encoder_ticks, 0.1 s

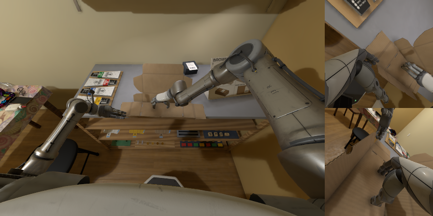R joints 91 20 -131 84 66 7 19, 628 63 838, 12 2 -99, 1 100 2, 80, tips 11 3 133, 25 99 135, 6 99 135, -11 99 131. L joints -1 43 -2 116 76 -75 99, 507 289 911, 5 -97 -24, -41 -24 88, 104, tips 9 10 133, 25 -113 135, 6 -112 136, -11 -113 131. Torso joints 801. Base. Head 5 53. Camera 127 9 1492, 60 5 -80, 9 -100 0
3080,2281,559,3005,2802,2131,2268,80,11,3,133,25,99,135,6,99,135,-11,99,131,2039,2534,2023,3373,2910,1190,3172,104,9,10,133,25,-113,135,6,-112,136,-11,-113,131,801,0,0,2048,2106,2648

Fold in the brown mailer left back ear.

3081,2269,548,3000,2804,2129,2272,79,11,3,134,26,97,135,6,99,135,-11,100,131,2120,2521,1997,3284,2906,1201,3132,104,9,10,133,25,-114,135,6,-112,136,-11,-113,131,800,0,0,2048,2108,2648
